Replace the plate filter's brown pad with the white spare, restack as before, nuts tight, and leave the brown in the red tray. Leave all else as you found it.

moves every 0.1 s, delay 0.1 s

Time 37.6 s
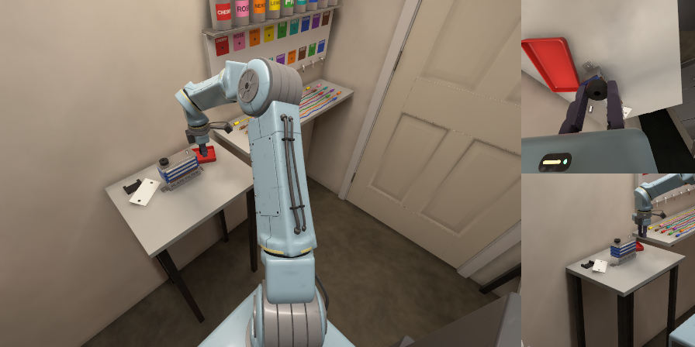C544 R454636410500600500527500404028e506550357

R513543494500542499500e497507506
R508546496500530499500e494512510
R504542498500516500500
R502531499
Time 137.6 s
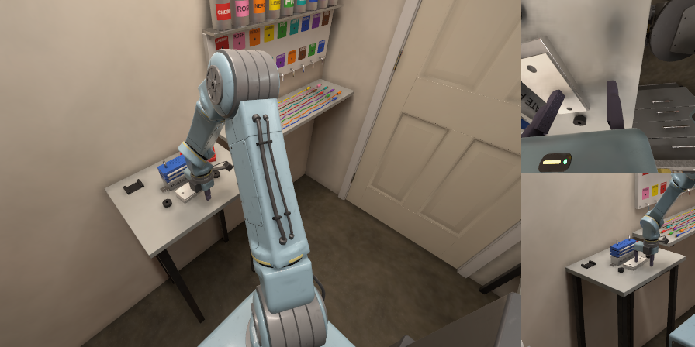C544 R457657381499600500577501436068e495542345

R502488498
R493487506
R484491515
R480496518
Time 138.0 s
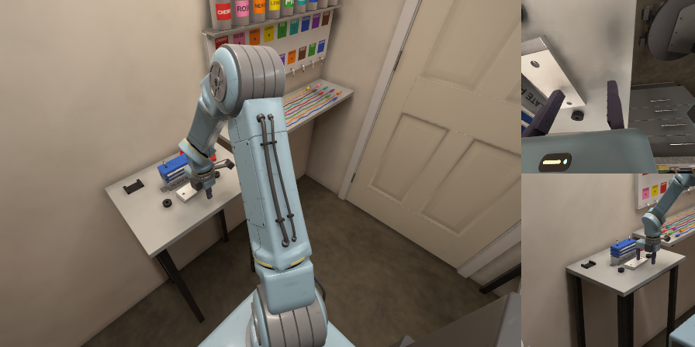C544 R456652382500600500577500436068e495541344

R481498516
R488500510
R495500504
hold
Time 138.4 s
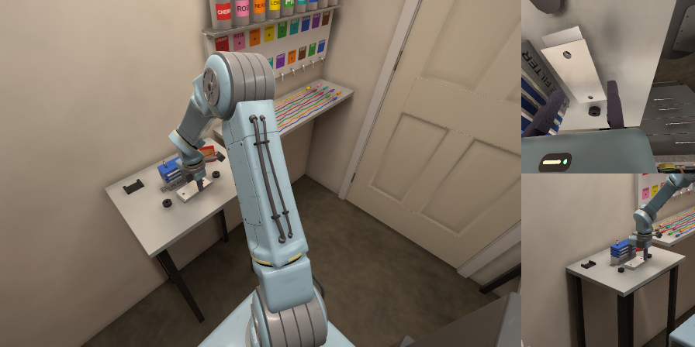C544 R449652387500600500577500436068e493544347

hold
R499507501503500503500
R498514503505500505500
R499516502503501504500
